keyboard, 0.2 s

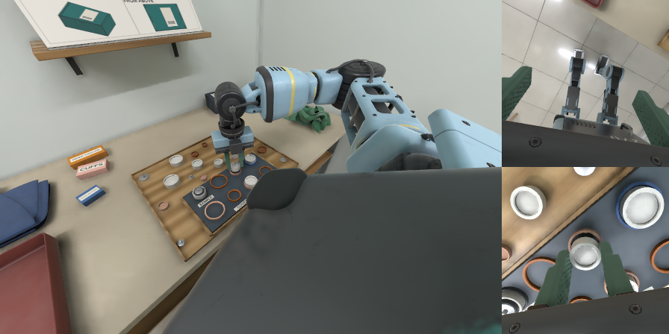R -52 381 392, -1 100 -1, 95 1 31, 31. L -240 116 -82, 0 100 0, 51 0 86, 110. Base. Head -60 45. Camera 436, 0 71 70, 100 0 0

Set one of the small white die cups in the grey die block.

R> f8 w1 x4
